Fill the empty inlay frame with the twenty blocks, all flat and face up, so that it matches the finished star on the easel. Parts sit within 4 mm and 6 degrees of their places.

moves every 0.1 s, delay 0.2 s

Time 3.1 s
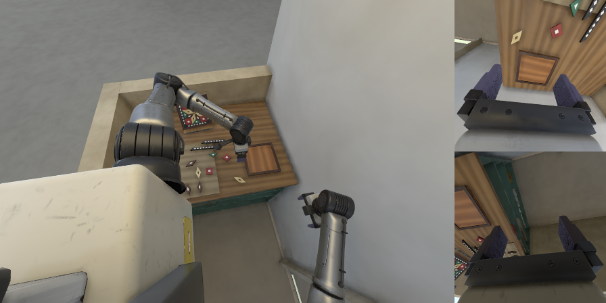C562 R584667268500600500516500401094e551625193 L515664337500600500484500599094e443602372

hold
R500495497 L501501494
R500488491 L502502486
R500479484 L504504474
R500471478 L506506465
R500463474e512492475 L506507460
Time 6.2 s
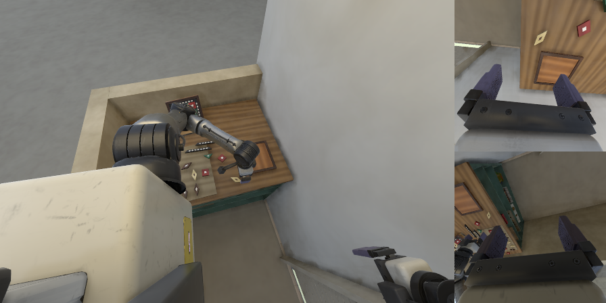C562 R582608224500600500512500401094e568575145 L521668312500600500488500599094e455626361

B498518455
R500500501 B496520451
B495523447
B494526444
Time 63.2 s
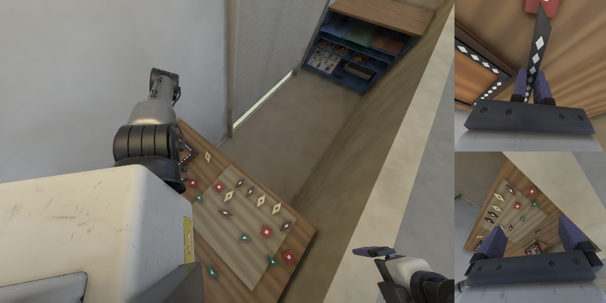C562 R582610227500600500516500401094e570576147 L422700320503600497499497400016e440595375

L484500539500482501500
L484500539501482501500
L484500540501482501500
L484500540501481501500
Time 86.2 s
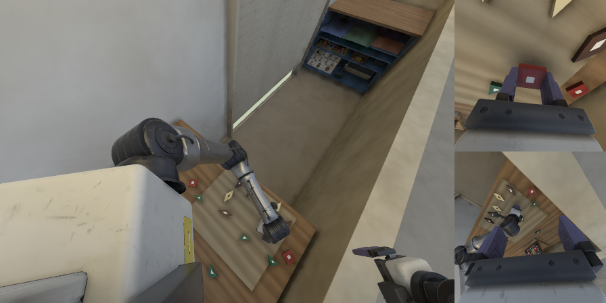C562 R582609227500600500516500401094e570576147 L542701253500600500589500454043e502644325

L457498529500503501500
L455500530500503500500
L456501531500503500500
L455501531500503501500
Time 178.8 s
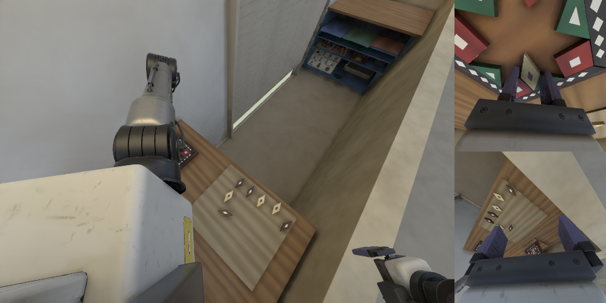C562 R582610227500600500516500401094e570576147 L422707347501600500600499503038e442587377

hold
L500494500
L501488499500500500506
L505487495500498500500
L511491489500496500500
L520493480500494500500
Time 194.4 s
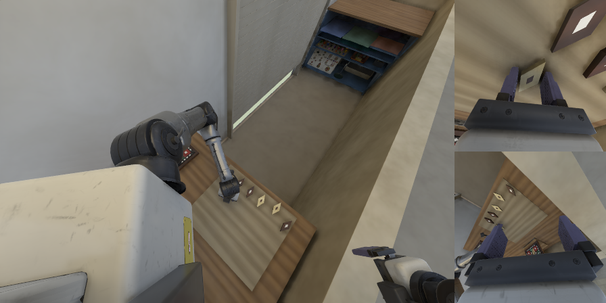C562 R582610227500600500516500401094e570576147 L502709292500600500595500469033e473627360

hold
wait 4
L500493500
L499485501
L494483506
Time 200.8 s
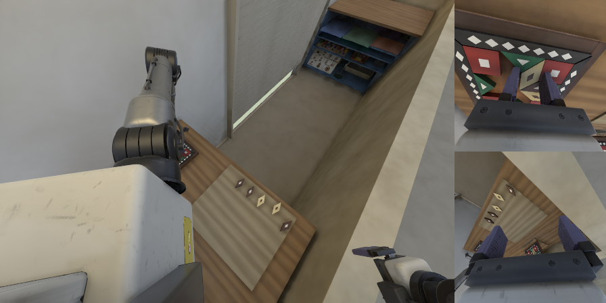C562 R582610227500600500516500401094e570576147 L427706361500600500572500431038e444582378

L514491492500499500500
L523494486500497500500
L531494483500496500500
L539496479500496500500
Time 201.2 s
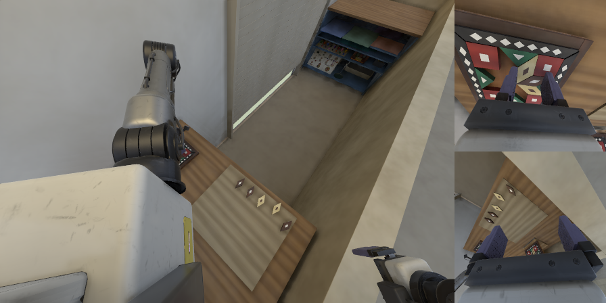C562 R582610227500600500516500401094e570576147 L432701358500600500574500433044e444577379

L544499476500495500500
L545500474500495500500
L545500474500495500500
L544500475500495500500
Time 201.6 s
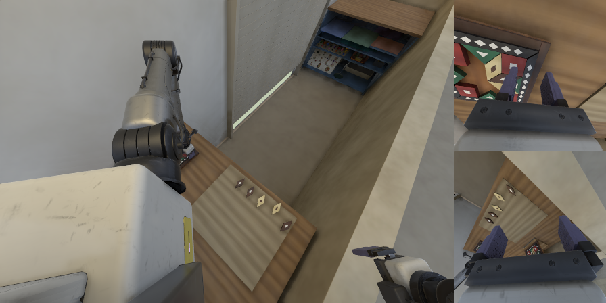C562 R582610227500600500516500401094e570576147 L450700348500600500578500438044e446579379

L545501475499495500500
L545500475500495500500
L545500475500495500500e516522498
L544500475500495500500
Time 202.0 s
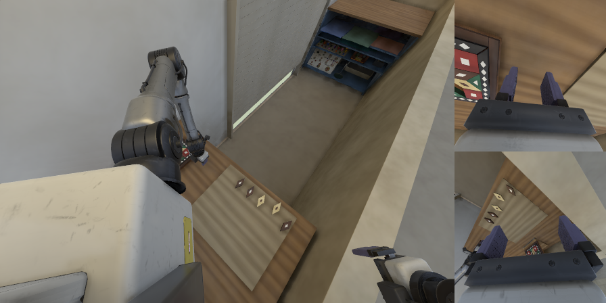C562 R582610227500600500516500401094e570576147 L470700337500600500583500444044e449587378

L545500475500495499500
L544500474500495500500
L545500475500495500500
L546500475500495500500
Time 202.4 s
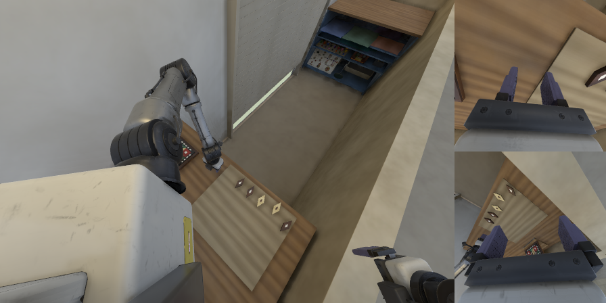C562 R582610227500600500516500401094e570576147 L489700326500600500587500450044e458598376

L544501475500495500500
L540502477500495499500
L534503480500496499500
L527505485500497500500
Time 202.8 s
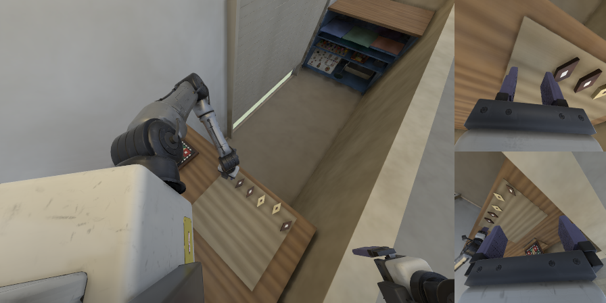C562 R582610227500600500516500401094e570576147 L506700316500600500590500456044e469609371

L520506489500498500500
L514505493500498500500
L508503496
L504502498
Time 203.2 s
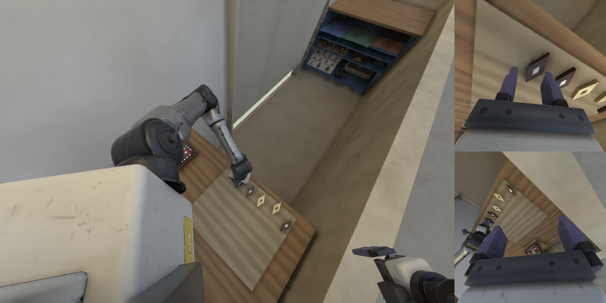C562 R582610227500600500516500401094e570576147 L517703310500600500592500460044e475616367

hold
hold
hold
hold
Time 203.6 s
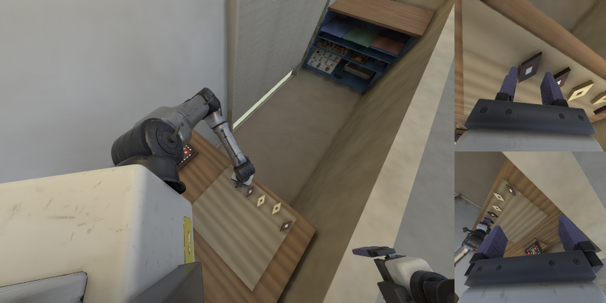C562 R582610227500600500516500401094e570576147 L518703309500600500592500461044e476616366

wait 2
L498506501
L497513502500501500500
L498513502
L500509500
L500506500
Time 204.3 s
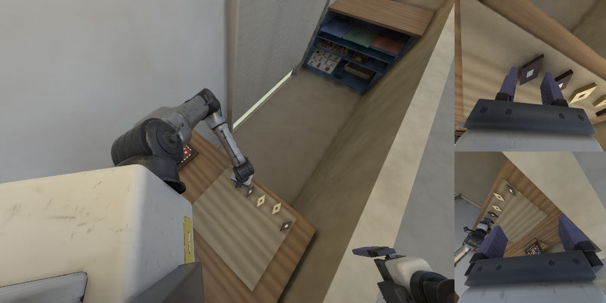C562 R582610227500600500516500401094e570576147 L517707310500600500592500460044e476618366

L500504500
L500502500
hold
L500500500500500500460
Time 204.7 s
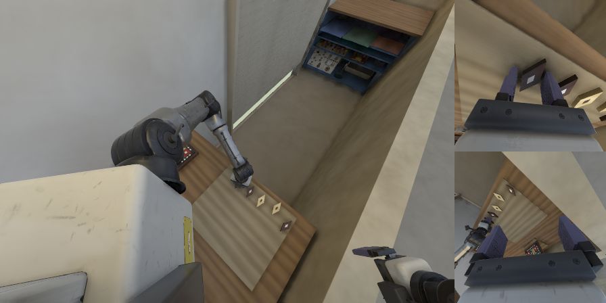C562 R582610227500600500516500401094e570576147 L518709310500600500592500460044e476619365

L500500500500500500460
L500500500500500500460
hold
L500500500500500500460
L500500500500500500467
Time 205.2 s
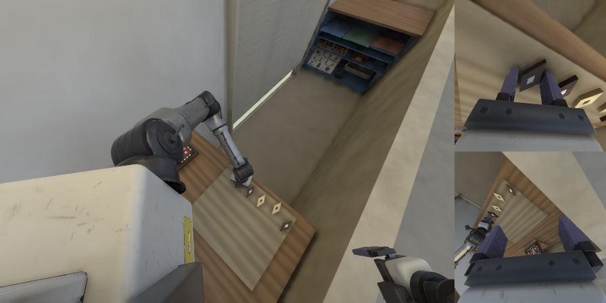C562 R582610227500600500516500401094e570576147 L518709310500600500592500460031e476619365

hold
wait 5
L500493500
L499486501
L493483503500499500500
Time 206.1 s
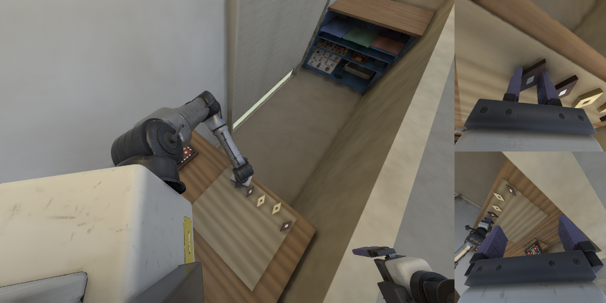C562 R582610227500600500516500401094e570576147 L518709310500600500592500460030e476618365

L484485506500498500500
L473487509500497500500
L464489513500496500500
L456493516500495500500
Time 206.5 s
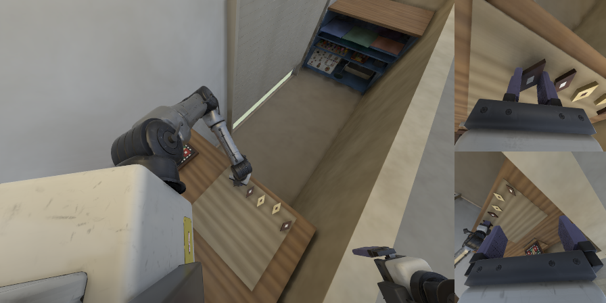C562 R582610227500600500516500401094e570576147 L513702312500600500592500462030e471613369

L451498518500494500500
L449500518500494500500
L449500518500494500500
L449500519500494500500
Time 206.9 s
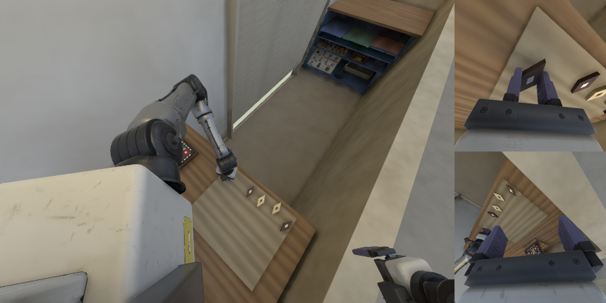C562 R582610227500600500516500401094e570576147 L491700320500600500595500470030e458602375

L449500519500494501500
L449500519500494501500
L449500518500494500500
L448500518500494500500
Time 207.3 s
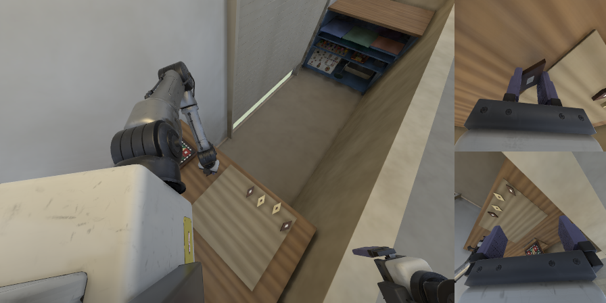C562 R582610227500600500516500401094e570576147 L471700327500600500598500478030e450591377

L448500519500493500500
L449500519500493500500
L449500519500494501500
L450500518500494501500
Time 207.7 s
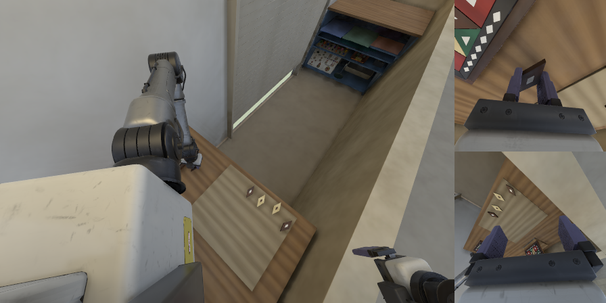C562 R582610227500600500516500401094e570576147 L446700336500600500599500489030e445584378

L450500518500494500500
L454502516500495500500
L460504514500495500500
L469506511500496500500
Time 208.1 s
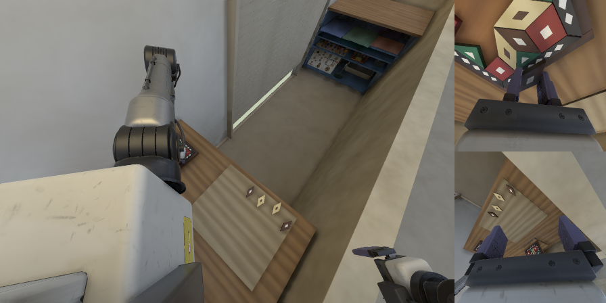C562 R582610227500600500516500401094e570576147 L427700343500600500600500496030e442582378

L476507508500497500500
L484506506
L491504503501499500500
hold
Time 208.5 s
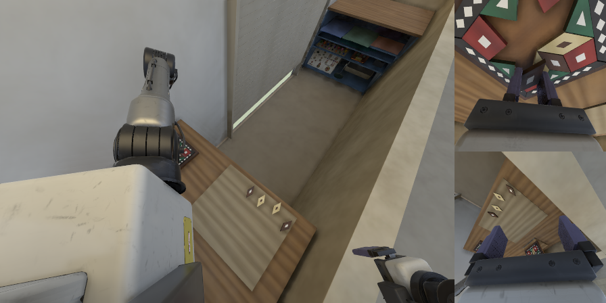C562 R582610227500600500516500401094e570576147 L415702347500600500600500502030e440585377

L499500501
hold
hold
hold
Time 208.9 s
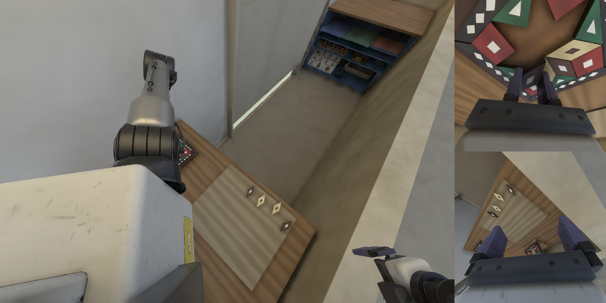C562 R582610227500600500516500401094e570576147 L413703348500600501600500502030e440585377

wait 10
L500503500499499500500
L500505499
L501506499
L501506500
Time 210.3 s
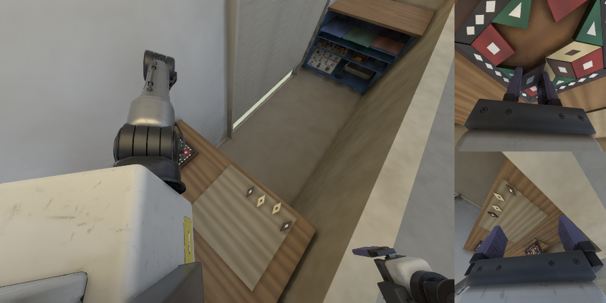C562 R582610227500600500516500401094e570576147 L413704348500600500600500503030e440586377

L500505500
L500503498
L500502497
L500502498
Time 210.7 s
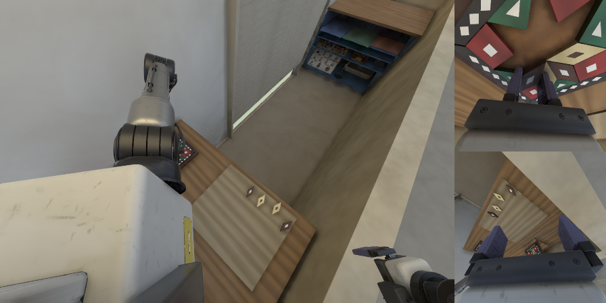C562 R582610227500600500516500401094e570576147 L413706348500600500600500503030e439588376

hold
L500500500
hold
hold
L500500500500500500515
L500500500500500500508
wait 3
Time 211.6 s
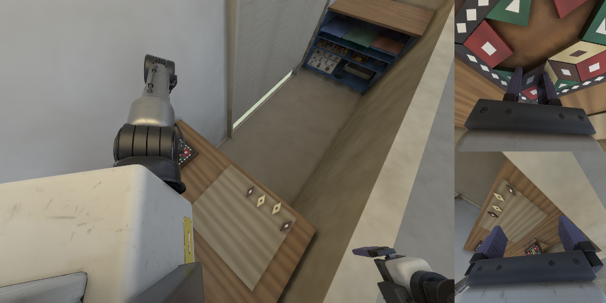C562 R582610227500600500516500401094e570576147 L413707347500600500600500503030e439589376

hold
hold
hold
L500493500
L501488500500500500506
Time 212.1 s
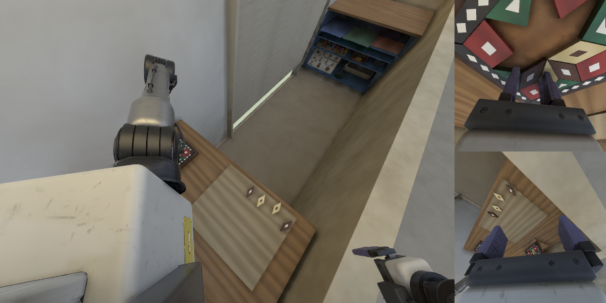C562 R582610227500600500516500401094e570576147 L413707347500600500600500503038e439589376

L507488498
L515491493500501500500
L525492489500502500500
L533494487500502500500
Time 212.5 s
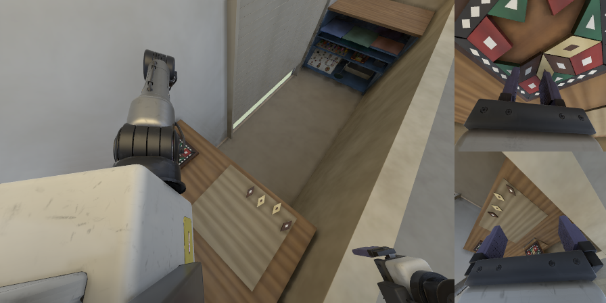C562 R582610227500600500516500401094e570576147 L418702345500600500600500502041e441584377

L541497484500503500500
L546499481500503500500
L548500479500503500500
L548500480499504500500
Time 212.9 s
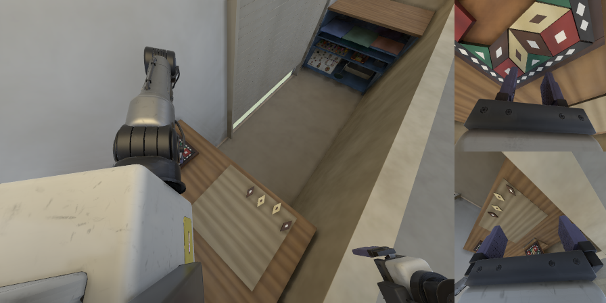C562 R582610227500600500516500401094e570576147 L433700339500600500600500499044e443583378

L548500480499504500500
L548500480500503499500e511515499
L548500480500503499500
L548500481500503500500
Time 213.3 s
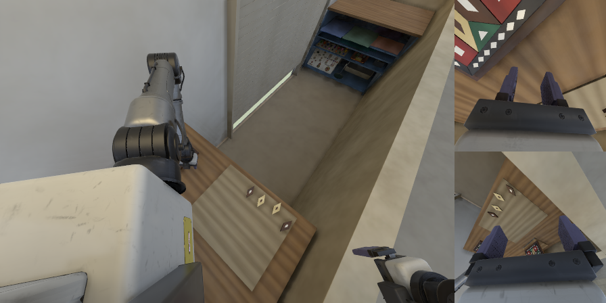C562 R582610227500600500516500401094e570576147 L457700329500600500600500493044e446588378

L547500480500503500500
L547501479500503500500
L548501480500504500500
L548500480500504500500
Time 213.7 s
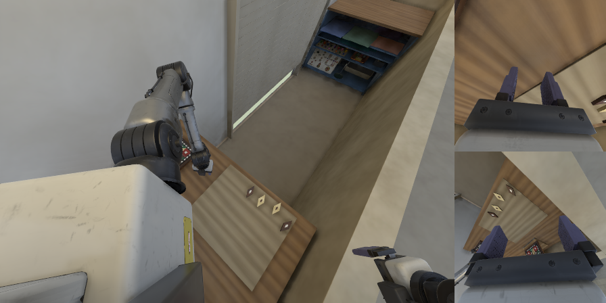C562 R582610227500600500516500401094e570576147 L474700321500600500599500489044e453597376

L548499480500503500500
L548500480500503500500
L548500481500503499500
L547500481500503499500
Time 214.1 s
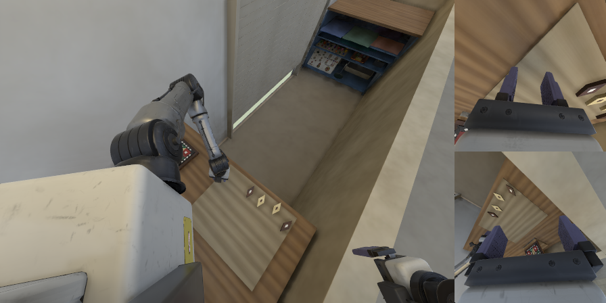C562 R582610227500600500516500401094e570576147 L498700312499600500598501483044e463608372

L547500480500503500500
L547500480500503500500e535519484
L543502482500503500500e533515484
L537503485500503500500
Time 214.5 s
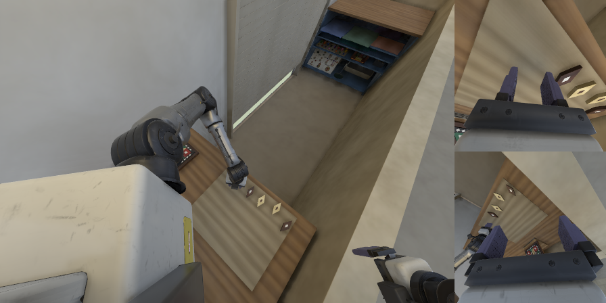C562 R582610227500600500516500401094e570576147 L518700303500600499598500478044e476617366

L529505488
L522506491500501499500
L514505494
L508503497500501500500
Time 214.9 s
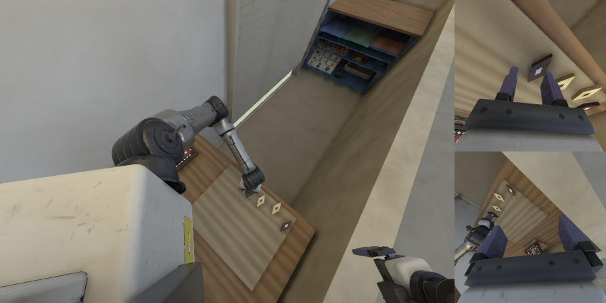C562 R582610227500600500516500401094e570576147 L530703298500600499597500476044e486623360

L504502499
hold
hold
hold
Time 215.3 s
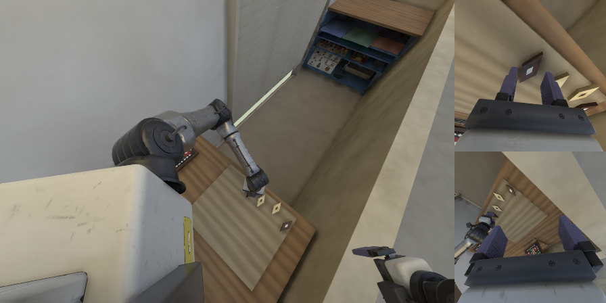C562 R582610227500600500516500401094e570576147 L531703298500600499597500475044e488624358

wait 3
L499506500501500500500
L498512501
L499513501
L500510500
L500506500
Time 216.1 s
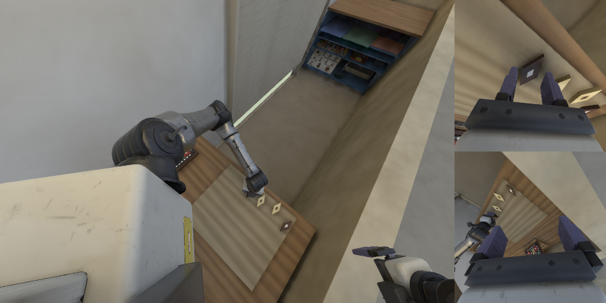C562 R582610227500600500516500401094e570576147 L531707298500600500597500475044e488625357

L500504500
hold
hold
L500500500500500500460
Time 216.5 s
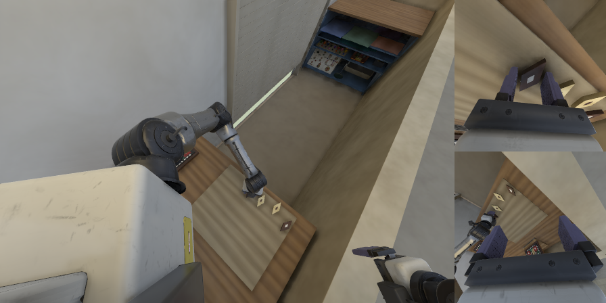C562 R582610227500600500516500401094e570576147 L531709298500600500597500475044e488626357

L500500500500500500460
L500500500500500500460
hold
L500500500500500500460
hold
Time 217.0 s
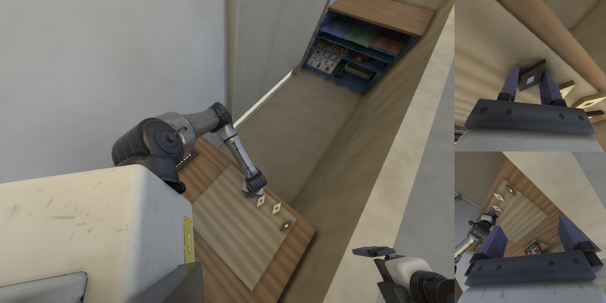C562 R582610227500600500516500401094e570576147 L531709298500600500597500475032e488626356

hold
hold
L500493500
L499486501
L493483504500499500500
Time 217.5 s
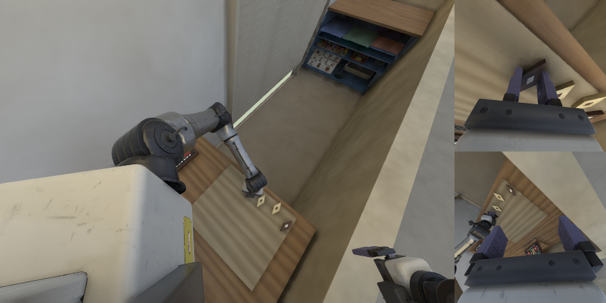C562 R582610227500600500516500401094e570576147 L531708298500600500597500475030e488626357

L486485508
L477487514500498500500
L469489519500498500500
L462493524500498500500
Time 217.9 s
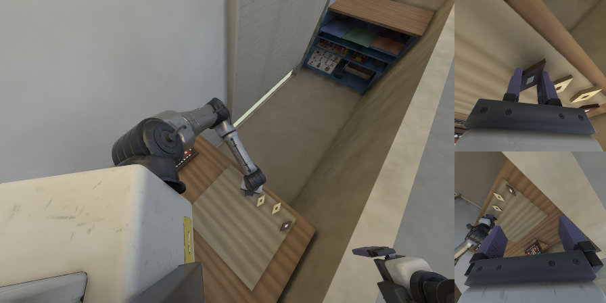C562 R582610227500600500516500401094e570576147 L527702301500600500597500476030e483621362

L457498527500497500500
L455500528500496500500
L455500527500496500500
L455500527500497500500
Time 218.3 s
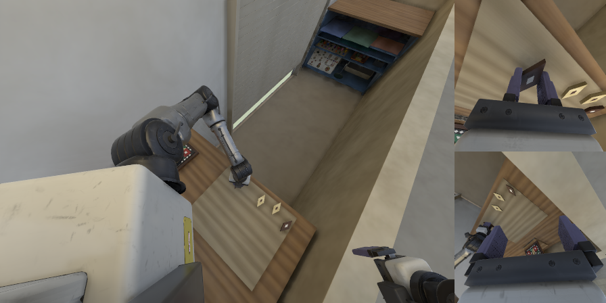C562 R582610227500600500516500401094e570576147 L508700313500600500598500481030e469611371

L455500528500497501500
L455500528500497501500
L456500528500497500500
L456500528500497500500
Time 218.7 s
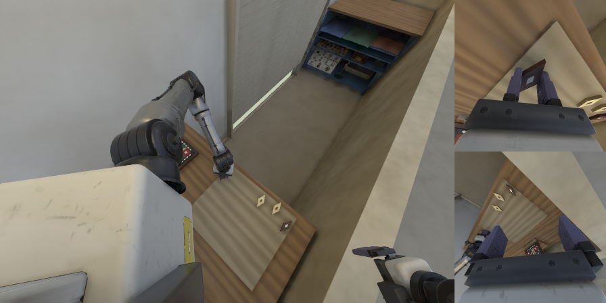C562 R582610227500600500516500401094e570576147 L488700325500600500599500486030e457598376

L455500528500497500500
L456500527500497500500
L455500527500496500500
L455500527500496500500
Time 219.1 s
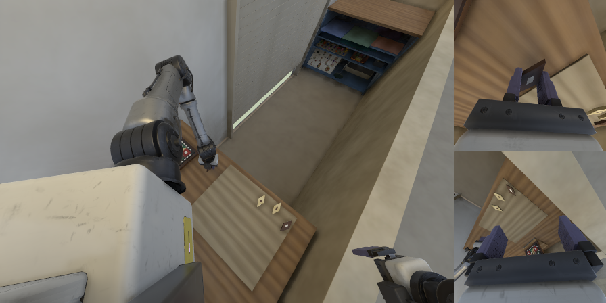C562 R582610227500600500516500401094e570576147 L471700335500600500599500490030e449586378

L456500528500497500500
L455500528500497500500
L455500528500497501500
L455500527500497501500
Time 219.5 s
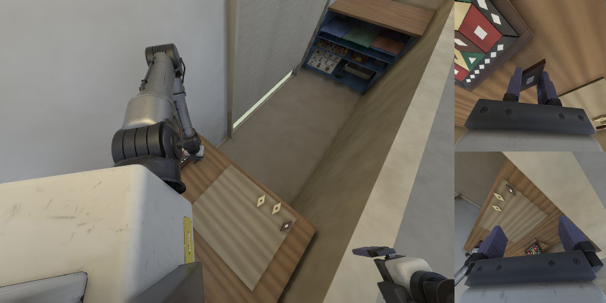C562 R582610227500600500516500401094e570576147 L452700347500600500600500495030e446578379

L456500527500497500500
L460502524500497500500
L466504521500497500500
L473506516
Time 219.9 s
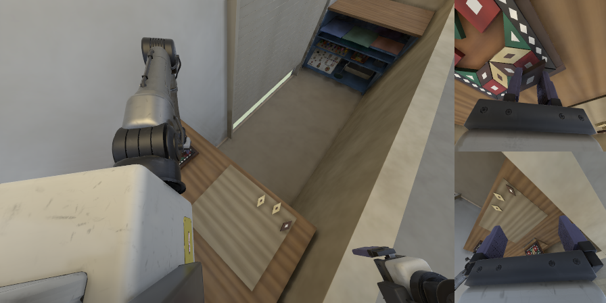C562 R582610227500600500516500401094e570576147 L431700360500600500600500500030e444575379

L479507513501498500500
L486506509
L493504505
L497502502
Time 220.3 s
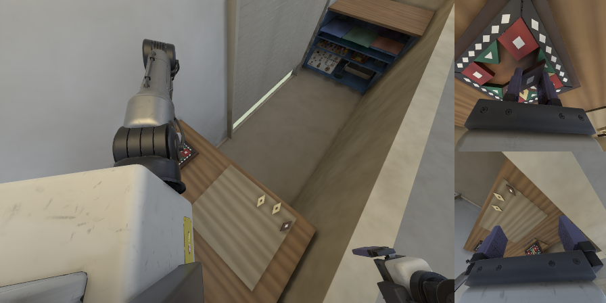C562 R582610227500600500516500401094e570576147 L422703366500600500600500503030e443579379

hold
hold
hold
hold
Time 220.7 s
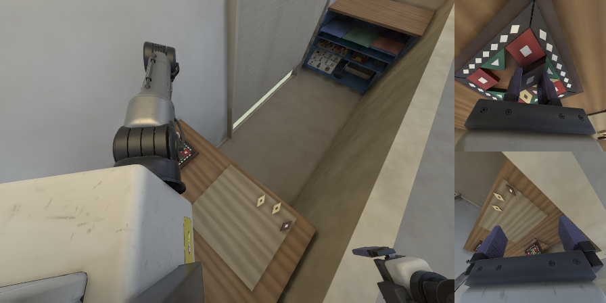C562 R582610227500600500516500401094e570576147 L420703367500600501600500503030e443579379

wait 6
L500502500499500500500
L500504501
L500505500
L500506500
L501505501
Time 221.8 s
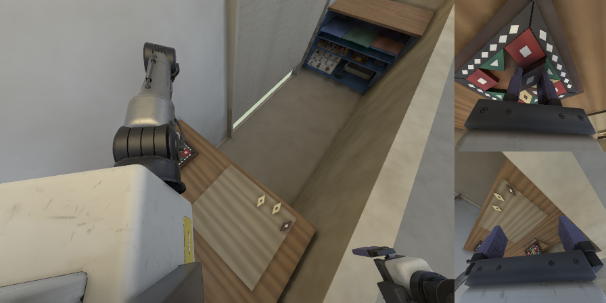C562 R582610227500600500516500401094e570576147 L420705367500600500600500503030e443581378

L502503501
L502502501
L501502500
hold
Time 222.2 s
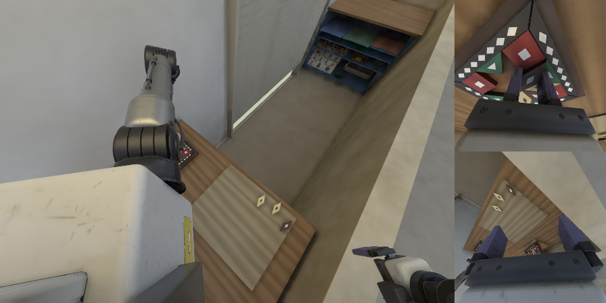C562 R582610227500600500516500401094e570576147 L421706367500600500600500503030e443582378

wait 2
L500500501500500500514
L500500500500500500508
L500500500
hold
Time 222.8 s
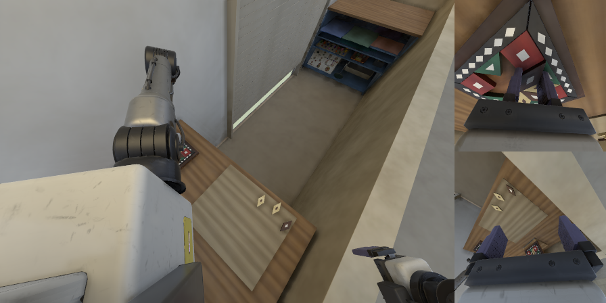C562 R582610227500600500516500401094e570576147 L421707367500600500600500503033e443582378

hold
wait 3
L500494500
L501488499500500500506
L507487496500501500500
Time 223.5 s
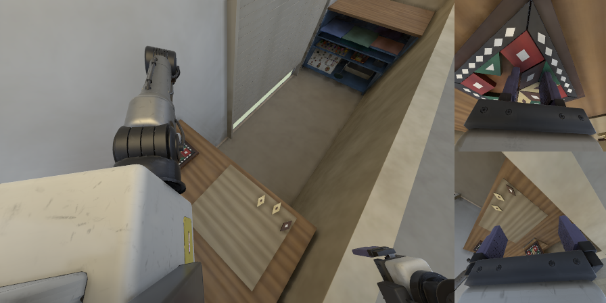C562 R582610227500600500516500401094e570576147 L421706367500600500600500503038e443582378

L514490491
L524493484500502500500
L532494479500502500500
L540497475500503500500
